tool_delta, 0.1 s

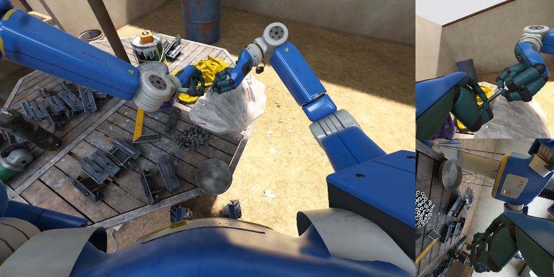R 13 332 422, -89 44 16, -18 0 -98, 2, tips 18 33 106, 18 58 108, 7 43 69. L -14 357 432, 56 78 27, 1 32 -95, 0, tips 18 -38 107, 19 -53 109, 7 -45 62. Camera 635, 0 85 53, 100 0 0

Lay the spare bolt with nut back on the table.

R500498500500500561499t500500499i500498499m500500500 L500500500t501492496i502509494m500500500
